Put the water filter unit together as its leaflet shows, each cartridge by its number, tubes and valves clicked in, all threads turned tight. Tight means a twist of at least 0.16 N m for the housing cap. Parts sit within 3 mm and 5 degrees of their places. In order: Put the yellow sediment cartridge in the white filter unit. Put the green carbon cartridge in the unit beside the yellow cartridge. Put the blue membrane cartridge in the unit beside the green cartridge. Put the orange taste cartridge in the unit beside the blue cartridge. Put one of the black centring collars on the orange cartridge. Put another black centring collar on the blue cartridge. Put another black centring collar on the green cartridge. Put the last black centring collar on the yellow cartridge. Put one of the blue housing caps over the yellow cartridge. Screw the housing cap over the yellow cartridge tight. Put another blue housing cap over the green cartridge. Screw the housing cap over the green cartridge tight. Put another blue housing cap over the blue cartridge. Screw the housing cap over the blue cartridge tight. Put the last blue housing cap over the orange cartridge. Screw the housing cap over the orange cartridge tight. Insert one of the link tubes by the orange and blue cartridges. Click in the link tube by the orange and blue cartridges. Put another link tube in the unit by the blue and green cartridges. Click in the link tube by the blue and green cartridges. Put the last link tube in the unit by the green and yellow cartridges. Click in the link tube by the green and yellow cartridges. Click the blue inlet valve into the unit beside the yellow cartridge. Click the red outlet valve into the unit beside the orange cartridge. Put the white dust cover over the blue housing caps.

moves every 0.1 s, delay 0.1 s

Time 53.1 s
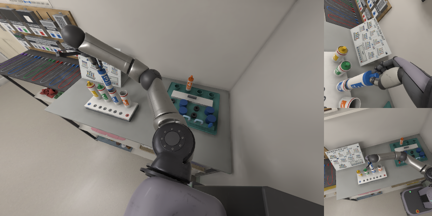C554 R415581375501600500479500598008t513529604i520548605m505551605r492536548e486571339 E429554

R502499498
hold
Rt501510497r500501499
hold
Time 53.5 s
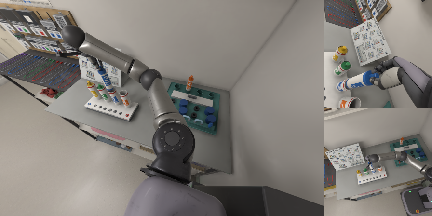C554 R415581375501600500479500598008t513529604i520548605m505551605r492536548e486571339 E429554

hold
hold
R500501497502500499500
R500502497503500499500
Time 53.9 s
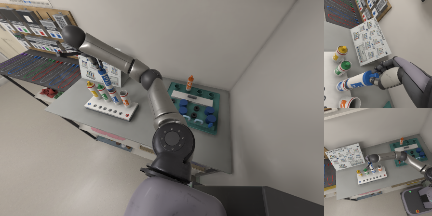C554 R415581375501600500479500598008t513529604i520548605m505551605r492537547e487571339 E429554

R500504497e505496502
R500505498
R501505498
R501505498
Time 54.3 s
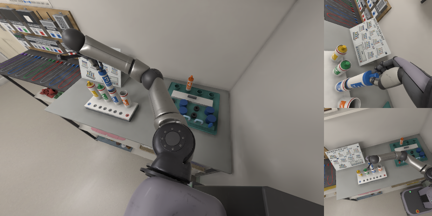C554 R415582375502600502479498598008t513529604i520548605m505551605r492537547e488571339 E429554

R501506499e504497502
R500506499e504497501
R500505499e504495502
R500504498500500500500
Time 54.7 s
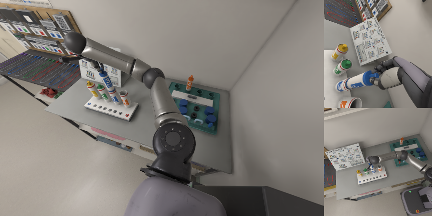C554 R415585375502600502479498598008t513529604i520548605m505551605r492537547e489570339 E429554

hold
hold
hold
R500512499
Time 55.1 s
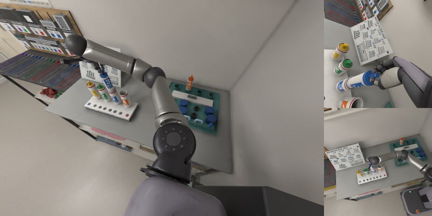C554 R415586375502600502479498598008t513529604i520548605m505551605r492537547e490569340 E429554

R500526499e509503502
R501541499
R501547499
R501550499
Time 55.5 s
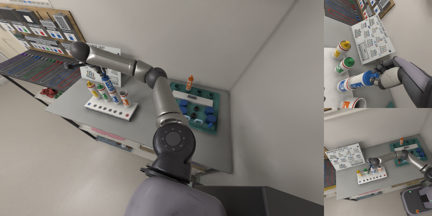C554 R415594375502600502479498598008t513529604i520548605m505551605r492537547e492571340 E429554

R500548499
R500540499
R501531499
R501521499
